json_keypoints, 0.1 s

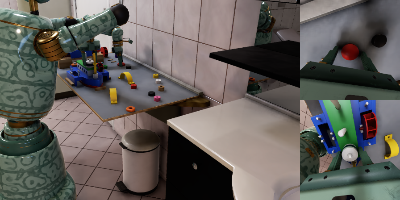R 394 -12 887, 0 0 -100, 99 -11 0, 51. L 712 168 787, 11 -8 -99, -58 -81 0, 70. Base. Camera -289 -1381 1331, 58 71 -40, 78 -62 2
{"right": {"points": [393.4, -12.2, 1007.1, 358.2, -8.1, 887.0, 428.8, -16.2, 887.1]}, "left": {"points": [699.3, 177.4, 906.0, 685.7, 131.9, 787.0, 738.2, 204.8, 787.0]}, "base": [0.0, 0.0, 0.000]}

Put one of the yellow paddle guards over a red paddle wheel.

{"right": {"points": [392.6, -12.1, 1018.5, 357.5, -8.0, 898.4, 428.0, -16.1, 898.6]}, "left": {"points": [699.1, 177.4, 906.1, 685.6, 131.9, 787.0, 738.1, 204.8, 787.1]}, "base": [0.1, 0.2, 0.000]}
